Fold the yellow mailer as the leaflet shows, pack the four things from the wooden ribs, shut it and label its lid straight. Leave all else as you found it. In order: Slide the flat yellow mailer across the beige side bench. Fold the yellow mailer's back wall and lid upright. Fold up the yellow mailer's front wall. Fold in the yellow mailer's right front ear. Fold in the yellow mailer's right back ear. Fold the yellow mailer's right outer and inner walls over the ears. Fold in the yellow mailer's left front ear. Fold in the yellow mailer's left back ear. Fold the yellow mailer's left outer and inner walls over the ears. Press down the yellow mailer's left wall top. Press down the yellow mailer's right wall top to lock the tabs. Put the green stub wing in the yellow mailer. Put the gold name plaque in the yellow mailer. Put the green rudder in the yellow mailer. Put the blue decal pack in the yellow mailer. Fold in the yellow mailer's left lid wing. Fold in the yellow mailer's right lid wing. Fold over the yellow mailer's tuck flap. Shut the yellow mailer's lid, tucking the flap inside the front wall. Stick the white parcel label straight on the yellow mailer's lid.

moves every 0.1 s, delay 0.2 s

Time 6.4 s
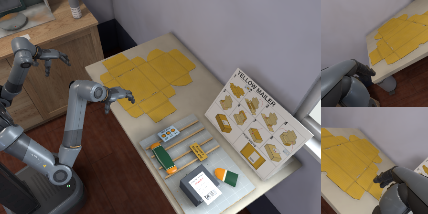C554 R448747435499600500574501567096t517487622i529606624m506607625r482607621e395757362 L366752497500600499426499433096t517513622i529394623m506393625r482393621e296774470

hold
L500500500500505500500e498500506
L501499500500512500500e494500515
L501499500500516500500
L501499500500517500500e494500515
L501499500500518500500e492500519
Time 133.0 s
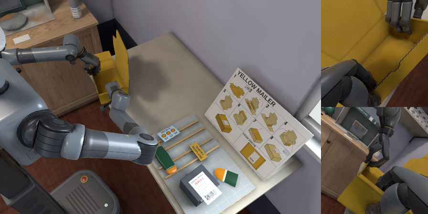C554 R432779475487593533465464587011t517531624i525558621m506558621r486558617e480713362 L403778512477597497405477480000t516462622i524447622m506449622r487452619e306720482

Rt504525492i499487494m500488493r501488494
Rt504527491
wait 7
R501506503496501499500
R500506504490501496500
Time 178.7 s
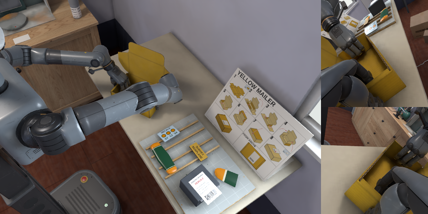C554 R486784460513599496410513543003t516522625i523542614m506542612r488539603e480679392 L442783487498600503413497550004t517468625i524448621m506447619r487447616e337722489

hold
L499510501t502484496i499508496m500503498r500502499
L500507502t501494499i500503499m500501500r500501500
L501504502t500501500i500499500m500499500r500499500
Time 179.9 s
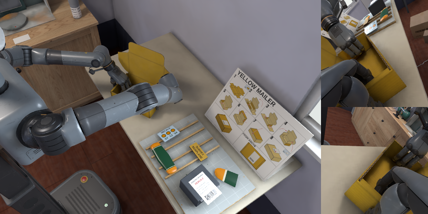C554 R486784460512599495410513543003t516522625i523542614m506542612r488539603e480679392 L442783487498600502414497550026t516478624i525436623m506436622r486436619e337723489

L497485502499501499500t500498500
L495471502498501497500m500500501r500499500
L496464501
L496465500
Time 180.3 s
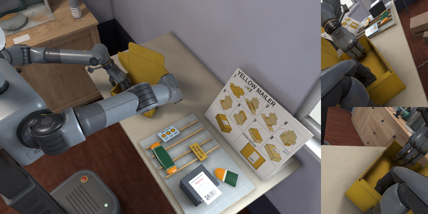C554 R486784460512599495410513543003t516522625i523542614m506542612r488539603e480679392 L441778487499600501414499551037t516481623i526427625m506427624r485427621e336722490

L489473501499499501500
L481484502499497501500
L486494502
L496500502500499500500
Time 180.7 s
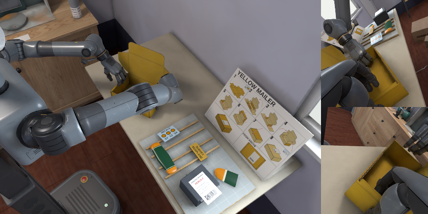C554 R486784460512599495410513543003t516522625i523542614m506542612r488539603e480679392 L437765486500600500413500550036t516480623i526427625m506427625r485427621e330717493

hold
Li500499500
L502501501
hold
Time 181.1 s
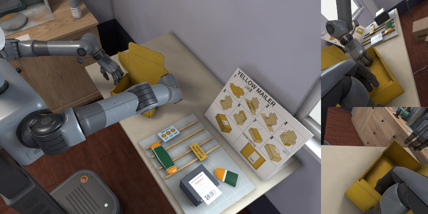C554 R486784460512599495410513543003t516522625i523542614m506542612r488539603e480679392 L434764487501600500412500548036t516480623i526427625m506427625r485427621e326716493

L501506502
L502515502
L502520502
L501517502
L500515502
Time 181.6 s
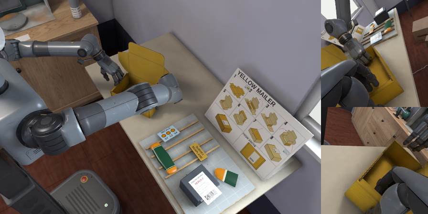C554 R486784460512599495410513543003t516522625i523542614m506542612r488539603e480679392 L434766487501600500412500548036t516480623i526426625m506427625r485427621e326717492

L499519502m500497502
L499520503
Li500501500m500494505
Lm500492506
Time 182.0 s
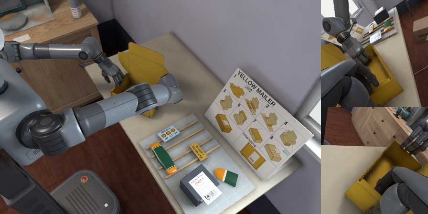C554 R486784460512599496410513543003t516522625i523542614m506542612r488539603e480680392 L435769486503600500413502548034t516480623i526426625m506431621r485427621e326718491

Lm500491507
Lm500489508
Lm500488508
Lm500487509
L496520504m500486509
L496523505m500485509
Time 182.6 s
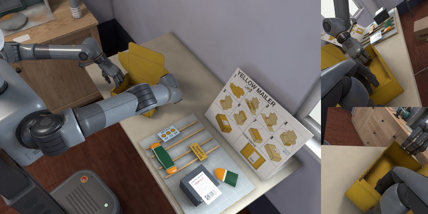C554 R486784460512599496410513543003t516522625i523542614m506542612r488539603e480680392 L435769486504600501413503548034t516480623i526427625m506432620r485427621e326718491

L495525505
Lm500484508
Lm500483508
hold
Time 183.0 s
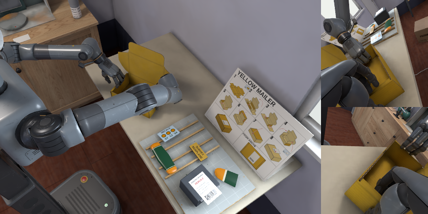C554 R486784459512599496410513543003t516522625i523542614m506542612r488539603e480680392 L435769486505600501413504549033t516480623i526427625m506432621r485427621e326718491

Lm500483508
Lm500483508
hold
L496517504m500482508
L496504503499499506500
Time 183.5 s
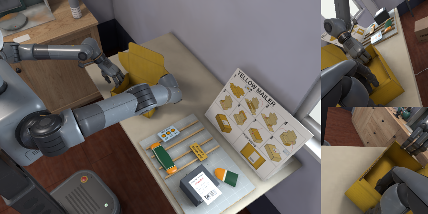C554 R485784459512599496410513543003t516522625i523542614m506542612r488539603e480680392 L435769487506600501413504548034t516480623i526427625m506431621r485427621e325718491

L499494500499497505500m500482507
L504490495499492502500
L508488492499487500500m500502499
L509491488499484499500m500510497
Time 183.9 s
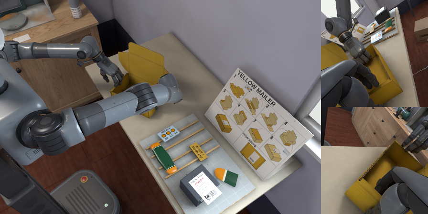C554 R485784459512599495410513543003t516522625i523542614m506542612r488539603e480679392 L434767486502600500411502545042t516480623i526427625m506415629r485427621e325717491

L509494487499482498500m500512496
L510496487499482497500m500508497
L511497486499482497500
L512497485500481497500
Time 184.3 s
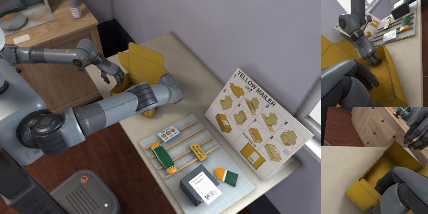C554 R485784459512599495410513543003t516522625i523542614m506542612r488539603e480679391 L436763481504600500403504525038t516480623i526427625m506423626r485427621e323721489

L513498484500481497500
L514500483500482497500
L516501483500482498500
L518502482501481498500
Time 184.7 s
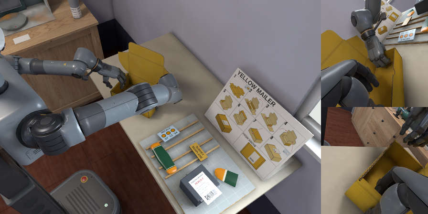C554 R485784459512599495410513543003t516522625i523542614m506542612r488539603e480679392 L441761473509600501401509493036t516480623i526427625m506426624r485427621e325730481

L519503481502481497500
L519503480502482497500
L520503480501482497500
L521504480501481497500
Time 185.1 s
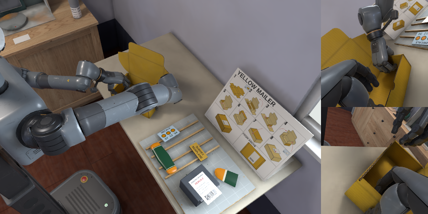C554 R485784459512599495410513543003t516522625i523542614m506542612r488539603e480679392 L448761464513599506407514466036t516480623i526427625m506426624r485427621e333739470

L522504480502481497500
L523504480502482497500e532505478
L524504481501482498500e536498490
L527505484501482498500e541491498
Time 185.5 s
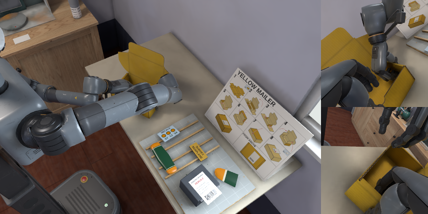C554 R485784459512599495410513543003t516522625i523542614m506542612r488539603e480679392 L457761455515598512421519441036t516480623i526427625m506426624r485427621e345746458

L530506487501481498500e544489493
L532507488501481499500e545490482
L531510489501485499500e540489481
L527514494501490499500e531487490
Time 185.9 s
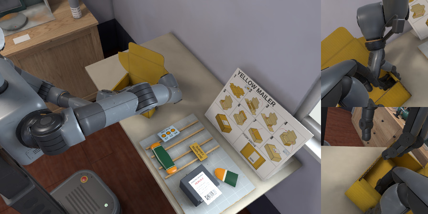C554 R485784459512599495410513543003t516522625i523542614m506542612r488539603e480679392 L468763447514597518442523422036t516480623i526427625m506426624r485427621e362743453

L519512500500494500500e521489498
L509507502500498500500
hold
hold
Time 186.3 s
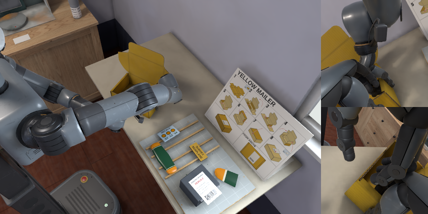C554 R485784459512599495410513543003t516522625i523542614m506542612r488539603e480679392 L477767445512597522454525415036t516480623i526427625m506427624r485427621e377738448

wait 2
L503502503
L503503503
R502511500 L503503503
hold
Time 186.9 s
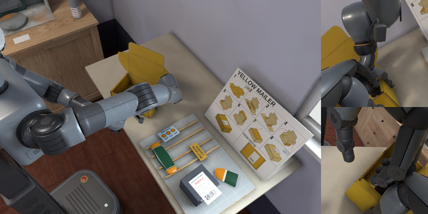C554 R485784459512599495411513543003t516522625i523542614m506542612r488539603e480679392 L477767445512597522453525415036t516480623i526427625m506427624r485427621e377738448

hold
L504508502m500498501e501498502
L504513501e502497504
L504515502e502497505
L503515503e502498506
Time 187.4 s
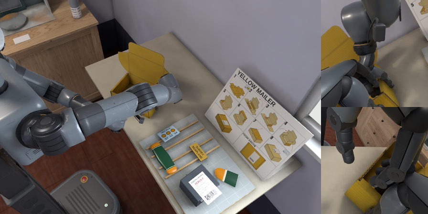C554 R485784459512599495411513543003t516522625i523542614m506542612r488539603e480679392 L477767445513597522453525415036t516480623i526427625m506428624r485427621e377737448

L503518503e501498505
L503521504i500500501e500499504
L503521504e500500503
Lm500500499
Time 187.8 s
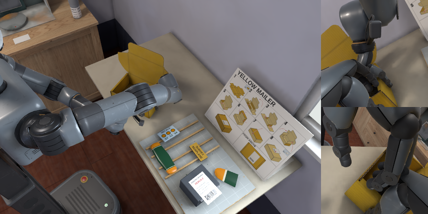C554 R485784459512599495411513543003t516522625i523542614m506542612r488539603e480680392 L478769444515596524454528416037t516480623i526427624m506426625r485427621e378736450

L504520505
hold
hold
hold
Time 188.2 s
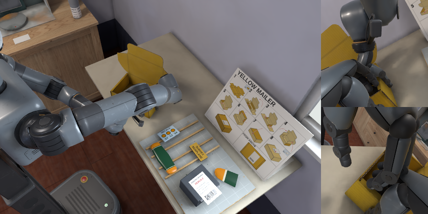C554 R486784459513599496411513543003t516522625i523542615m506542613r488539603e480680392 L477770444516596525455529416037t516480623i526426624m506426625r485427621e378736452

R501507501t501525495i500497497m500499498r500500501
R501504501t500511499i500499499m500499499r500500501 Li500501502
R501503501t500499500i500499500m500500499r500500499 Li500501502
Rt500498500i500499500m500500499r500500499 Li500501502
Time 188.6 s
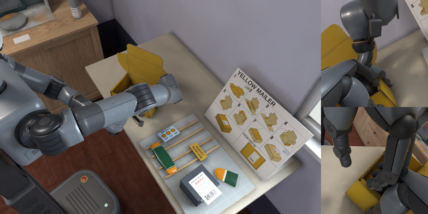C554 R486784459513599495410513543003t516523625i523543615m506543613r488540603e480680392 L478770444516596525455529416036t516480623i526426624m506427624r485427621e378736452

Rt500498500i500501500m500501500r500501500
R500503502t500498500m500502501r500503501 Li500500501m500499501
Rt500500499i501507503m500508504r499507506 L502523505
Rt500503499i501510505m500510506r499509508 L502526505e501498502
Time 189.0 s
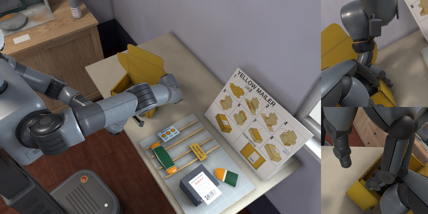C554 R486784459512599495410513542008t516520626i523545616m506544613r488540603e480680392 L478770444516596525455529416036t516480623i526427625m506427624r485427621e378736452

Ri501507504r500506507 Le501498503
Rt501505499i500502501m500504502 Li500501500
Ri500498500 Lm500501500
Li500502500
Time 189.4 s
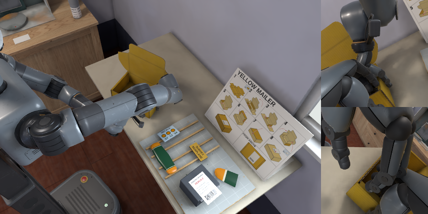C554 R486784459512599495410513542017t516519625i524554620m506553619r487549611e480680392 L478770443517595525455530416037t516480623i526426625m506426625r485427621e379735452

Rt501504500
Li500503501
Rt501503500i501506502m500505502r500506503 L501523507m500500499
Rt501500499i501516503m500514504r499516506 L501514507i500504501
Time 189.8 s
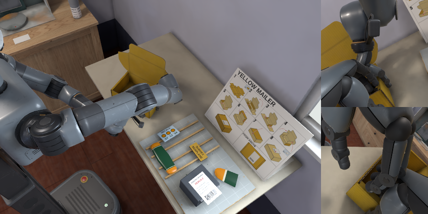C554 R486784459512599495410513542016t516520624i524552620m506554619r487549612e480680392 L478770443518595525455530416037t516480623i526425624m506427625r485427621e379735453

Rt501501499i502517504m500516505r499517507 L501504507
Rt501502498i501514502m500513503r499515505 L499494505
Ri501508502m500507502r499510503 L493485503497501504500i500502500
Rt499501500 L481480504497505503500i500500499
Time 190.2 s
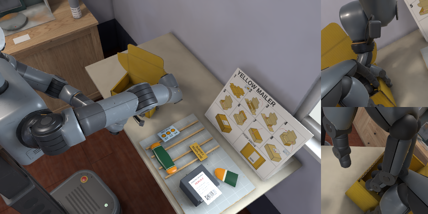C554 R486785459512599495410513542031t518520624i525567624m506568623r486565618e480680392 L478769444514596523454527416035t516480623i526428625m506428624r485427621e379735453

R500497499501501500500t499499501r500504501 L470483508498509502500i500498499e472505525
R504486499503504505500e508502485 L467490515498513502500e464504531
R510474499504507509500e514502474 L469495520497516503500i500498500e459501532
R512466497504507509500e514494474 L471497521497517504500e456498532
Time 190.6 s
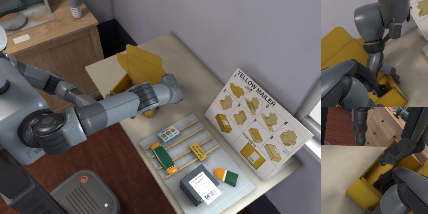C554 R486784459511599495411512543035t517521623i526573625m506573624r485573621e480679392 L469762447513597519445523420035t516480623i526428624m506427624r485427621e372736459

R510463495503506506500m500501500 L471496521497517503500e456494530
R507463494501506503500 L470495524497517503500
R505467493500508501500 L469495528497517504500
R506477490500511501500 L469495532497516504500
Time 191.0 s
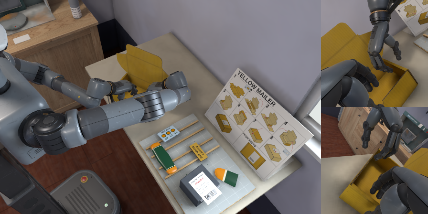C554 R490769458500600500415500552036t517520624i526573625m506573624r485573621e485676381 L457761457512599511425516436036t516480623i526427624m506427624r485427621e354736473

R509485487500514501500 L470494535497515504500e456474526
R511488486500516501500 L471494537498515505500e458467525
R511489487500516500500 L471494539498515506500
R506494492500510500500 L470493541497514506500
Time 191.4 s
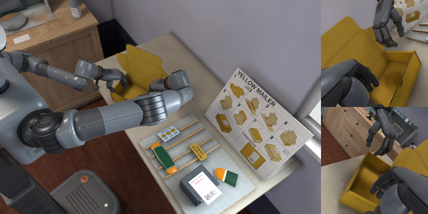C554 R493759453499600500426499567036t517520624i526573625m506574624r485573621e488666371 L443758471508600504411509455036t516480623i526427624m506427624r485427621e334727485

L471493539497513505500
L483496524498508503500
L495499508
R501500499
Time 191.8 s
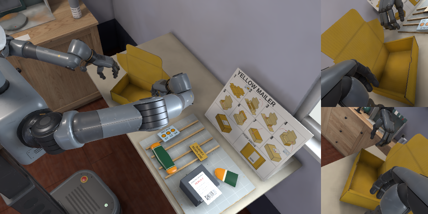C554 R495757450499600501435499576036t517520624i526573625m506574624r485573621e489663365 L431755488501600500403501474036t516480623i526427624m506427624r485427621e318711493

hold
hold
hold
L499500500
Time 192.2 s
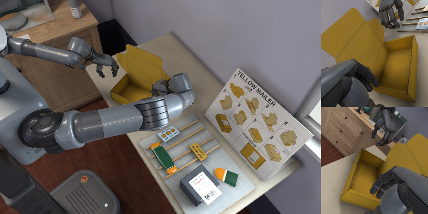C554 R496757450499600501434499576036t517520624i526573625m506574624r485573621e489663365 L431755488500600500403500475036t516480623i526427624m506427624r485427621e317708494

R499501500 L498499499
R499501499 L498499498
hold
hold
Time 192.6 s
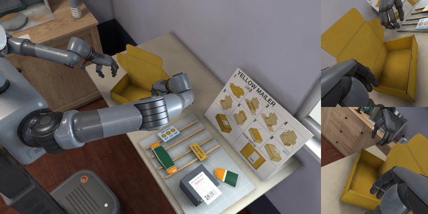C554 R495757450499600500434499575036t517520624i526573625m506574624r485573621e489663365 L430755488500600500403500475036t516480623i526427624m506427624r485427621e316708494

hold
R500500500i500501500
Rt500496501i501505501m500496498r500499500
Rt500486502i502515502m500484488r501489495
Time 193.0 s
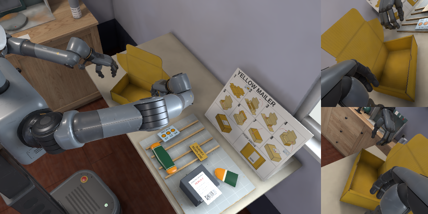C554 R495757450499600500434499575036t517520624i526573625m506574624r485573621e489663365 L430755488500600500403500475036t516480623i526427624m506427624r485427621e316708494

Rt500475500i502524500m500472468r502471476
Rt500473498i502523499m500476459r502468457
Rt500480496i502518497m500487465r501481458
Rt500489497m500497481r500495471
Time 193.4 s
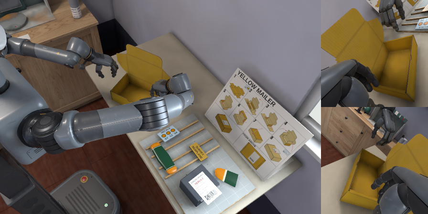C554 R495757450499600500434499575052t517503625i528592626m506550603r487552607e489663365 L430755488500600500403500475036t516480623i526427624m506427624r485427621e316708494

Rm500500492
Rr500500494
Rm500500499r500500497
Re502509495
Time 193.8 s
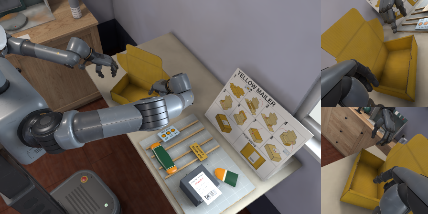C554 R495757450499600500434499575070t517488622i529605624m506544575r487540569e489663365 L430755488500600500403500475036t516480623i526427624m506427624r485427621e316708494

Re503516488
Re503519487
Re503522488
Re503522489
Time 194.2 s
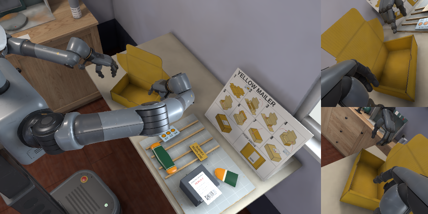C554 R495757450499600500434499575071t517487622i529605624m506544575r487540567e489666362 L430755488500600500403500475036t516480623i526427624m506427624r485427621e316709494

Re501521491 Le500498500
R500500500e500522492
Re499522492
Re498523492
